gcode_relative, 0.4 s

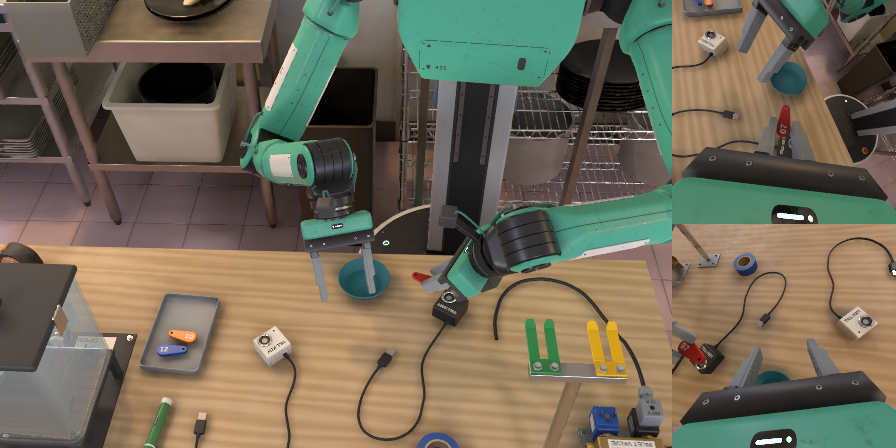R 611 -178 73, 62 26 -74, 35 -94 -3, 66. L 590 -40 102, -23 -57 -79, -93 37 0, 21. Camera 1328 -18 1005, -67 -16 -73, -19 98 -4

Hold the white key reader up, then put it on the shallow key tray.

T1 G91 G1 X15.3 Y-32.6 Z0.1 A-0.4 B0.9 C-15.6 S66.1
T2 G91 G1 X6.8 Y-9.5 Z2.8 A0.1 B0.2 C3.0 S0.0
